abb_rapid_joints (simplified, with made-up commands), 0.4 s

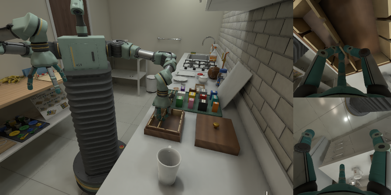R joints 103 32 -80 109 -119 127 125, 435 -122 283, 0 0 -100, 0 100 0, 142, tips 0 -82 147, 71 41 147, -71 41 147. L joints 74 61 -83 95 -130 101 59, 485 395 49, -1 1 -100, 56 83 1, 5, tips 0 13 147, 7 -6 146, -7 -6 146. Torso joints 462. Base. Camera 1149 115 533, -86 25 -44, 27 96 1
T_ROB_R: MoveAbsJ [103.0,31.9,-79.9,109.5,-119.1,127.5,124.9], v10, fine, tool0;
T_ROB_R: g_MoveTo 142.1;
T_ROB_R: Set_thumb [0.0,-81.8,146.7];
T_ROB_R: Set_index [70.7,40.8,146.7];
T_ROB_R: Set_middle [-70.7,40.8,146.7];
T_ROB_L: MoveAbsJ [73.9,60.9,-83.3,95.0,-130.1,100.9,58.7], v10, fine, tool0;
T_ROB_L: g_MoveTo 4.8;
T_ROB_L: Set_thumb [0.0,12.8,146.8];
T_ROB_L: Set_index [6.8,-6.0,146.5];
T_ROB_L: Set_middle [-7.1,-6.0,146.0];
Set_torso [461.6];
Set_base [0.0,0.0,0.0];

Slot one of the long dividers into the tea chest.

T_ROB_L: MoveAbsJ [73.8,60.9,-83.3,95.0,-130.1,100.9,58.8], v10, fine, tool0;
T_ROB_L: g_MoveTo 8.8;
T_ROB_L: Set_thumb [0.0,14.9,145.8];
T_ROB_L: Set_index [9.0,-6.5,145.4];
T_ROB_L: Set_middle [-9.3,-6.5,144.9];
